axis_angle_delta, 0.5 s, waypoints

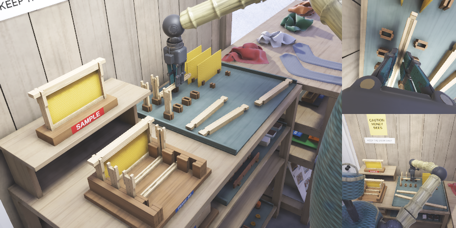R 849 -294 956, 0 0 -100, -100 0 0, 17. Base. Camera 83 707 1614, 53 -65 -55, -80 -60 -5

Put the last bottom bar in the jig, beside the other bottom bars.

position: -1.8 5.7 10.1; rotation: -0.21 0.98 0.03 0.2; gripper: 0.0
base: 0.0 0.0 0.0
